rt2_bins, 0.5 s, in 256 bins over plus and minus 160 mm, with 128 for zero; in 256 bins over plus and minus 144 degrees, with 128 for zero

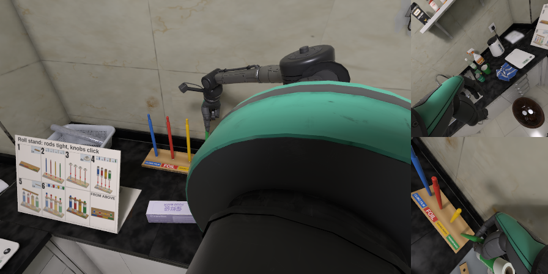R 338 -680 1024, -17 29 -94, 50 -80 -34, 4, tips 14 34 124, 16 59 125, 7 45 63, -10 42 56, -22 42 51. L 386 300 1253, -1 0 -100, -99 -14 1, 30, tips 15 -24 125, 24 -69 126, 6 -69 126, -10 -41 66, -21 -39 59. Base. Head -63 38. Camera 40 -77 1506, 35 -70 -62, -89 -45 0

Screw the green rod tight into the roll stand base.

0 127 127 128 128 128 74 255 128 128 128 128 128 128 128 128 128 127 130 127 128 128 128 128 128 128 128 128 128 176 128 128 128 128 128 128 128 128 128 128 128 128 128 128 128 128 128 128 128 128
